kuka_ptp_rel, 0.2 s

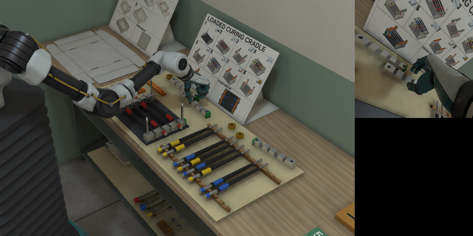R joints 34 23 67 9 -65 17, 598 -456 60, 0 0 -100, 91 -41 0, 33, tips 15 23 124, 24 71 125, 6 71 125, -10 40 66, -21 39 60. Torso joints 348. Base. Camera -828 -1203 1138, 70 41 -59, 50 -87 0

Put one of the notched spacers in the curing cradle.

PTP_REL {A1 -0.13, A2 -0.12, A3 -0.91, A4 -0.05, A5 1.03, A6 -0.08}
GRIP(32.7)
